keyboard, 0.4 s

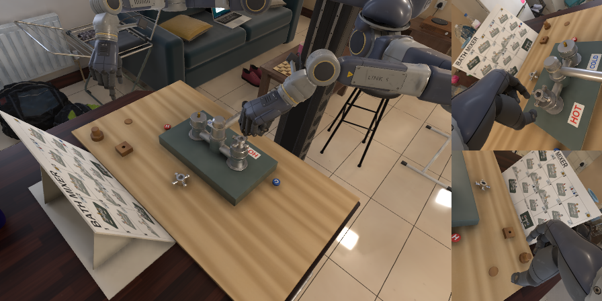R -299 539 745, 0 100 0, 1 0 -100, 48, tips 16 3 125, 15 87 126, 6 44 75, -10 40 66, -21 39 60. L 111 516 555, -3 100 1, 99 3 14, 13, tips 16 -27 124, 16 -66 125, 6 -43 73, -10 -41 66, -22 -39 59. Base. Camera 713, 5 73 68, 100 -7 0

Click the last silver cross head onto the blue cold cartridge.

R> d69 f27 s72 e3 x21 thumb 0 13 0 index 0 -8 0 L> d79 f57 s28 q15 z6 thumb -1 4 1 index -1 -4 1 middle 0 0 1
